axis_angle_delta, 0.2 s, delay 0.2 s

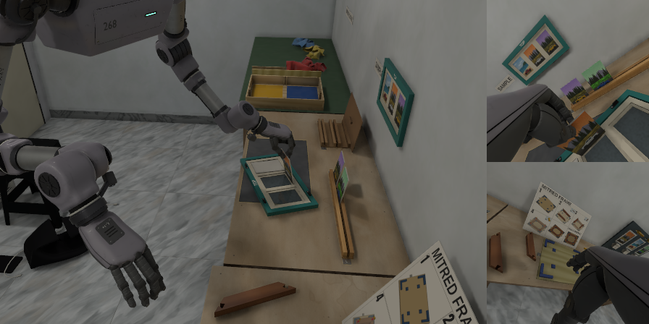R 311 -310 272, 0 0 -100, 100 0 0, 96, tips 15 -12 123, 26 105 124, 5 106 125, -16 106 122, -40 102 103. L 251 477 117, 19 20 -96, -77 -57 -27, 0, tips 15 -39 124, 21 -54 125, 5 -52 125, -12 -43 56, -28 -40 51. Base. Camera 758 -657 849, -44 73 -53, 86 52 0

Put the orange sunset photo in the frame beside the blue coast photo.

right position: 0.0 0.1 0.0; rotation: 0.96 0.29 0.03 0.1
left position: 0.3 -0.1 -0.2; rotation: 0.93 -0.37 0.00 1.0; thumb: 0.0 -0.3 -0.1; index: 0.0 0.2 0.0; middle: 0.0 0.2 -0.1; ring: 0.0 0.0 0.0; little: 0.0 0.1 0.1
base: 0.0 0.0 0.0
